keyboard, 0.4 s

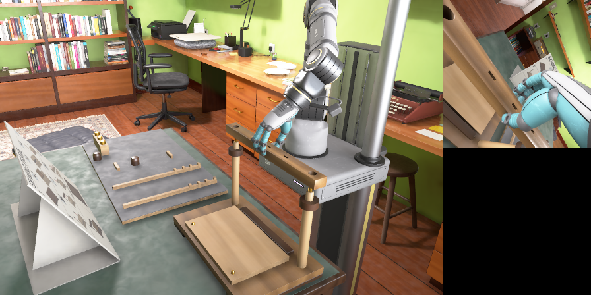R 110 354 766, -13 97 20, -87 -2 -49, 26, tips 12 20 104, 20 58 105, 5 58 105. Base. Camera 620, 0 42 91, 100 0 0

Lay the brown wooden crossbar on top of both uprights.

> f9 x15
